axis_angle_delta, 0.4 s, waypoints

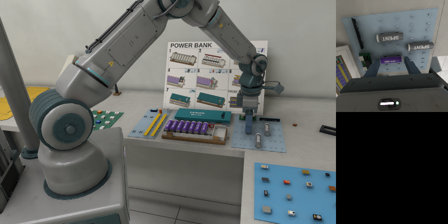R 616 199 26, 0 0 -100, -46 -89 0, 70. Base. Camera 221 -528 501, 13 88 -46, 98 -19 -8

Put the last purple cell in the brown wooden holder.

position: 0.0 0.0 0.0; gripper: 5.5
base: 0.0 0.0 0.0
